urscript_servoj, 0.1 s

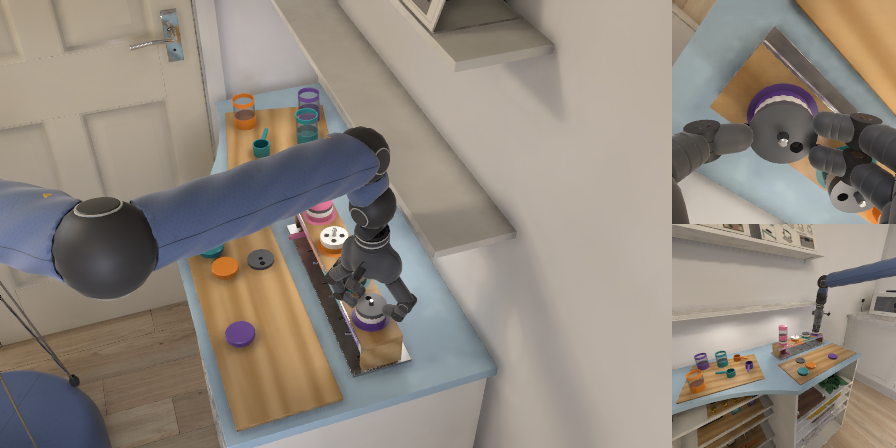R joints 111 57 -121 84 -74 15 -7, 818 -570 112, 5 7 -100, -55 84 3, 46, tips 0 -36 160, 15 32 161, -15 32 161. Torso joints 640. Camera 363 -1403 1152, 31 68 -66, 90 -43 -1
servoj([1.9443, 1.0027, -2.1126, 1.4639, -1.2908, 0.2577, -0.1285])
rq_move(179)
set_thumb([0.000, -0.036, 0.160])
set_index([0.015, 0.032, 0.161])
set_middle([-0.015, 0.032, 0.161])
set_torso([0.640])

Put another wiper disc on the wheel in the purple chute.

servoj([1.9413, 1.0043, -2.1119, 1.4654, -1.2872, 0.2549, -0.1281])
rq_move(203)
set_thumb([0.000, -0.024, 0.155])
set_index([0.015, 0.022, 0.157])
set_middle([-0.015, 0.022, 0.157])
